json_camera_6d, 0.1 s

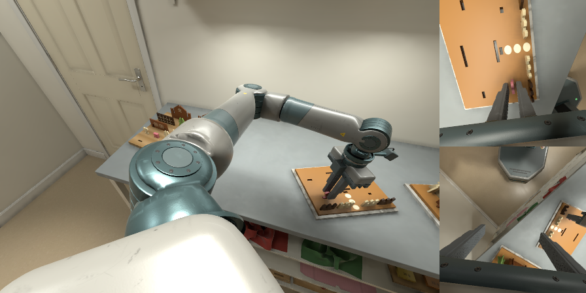R 518 161 271, 0 73 68, -36 -64 68, 128. L 384 161 628, 0 73 68, 10 68 -73, 18. Base. Head 69 43. Camera 605, 0 -73 -68
{"right": {"position": [0.518, 0.161, 0.271], "rotation": [-0.934, 0.246, -0.259, -0.357, -0.637, 0.683], "gripper": 0.128}, "left": {"position": [0.384, 0.161, 0.628], "rotation": [0.995, -0.070, 0.070, 0.099, 0.677, -0.729], "gripper": 0.018}, "base": [0.000, 0.000, 0.000], "head": [1.205, 0.751]}

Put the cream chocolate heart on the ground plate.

{"right": {"position": [0.519, 0.161, 0.271], "rotation": [-0.934, 0.246, -0.258, -0.357, -0.638, 0.682], "gripper": 0.128}, "left": {"position": [0.365, 0.128, 0.611], "rotation": [0.991, -0.093, 0.096, 0.134, 0.674, -0.727], "gripper": 0.018}, "base": [0.000, 0.000, 0.000], "head": [1.204, 0.750]}
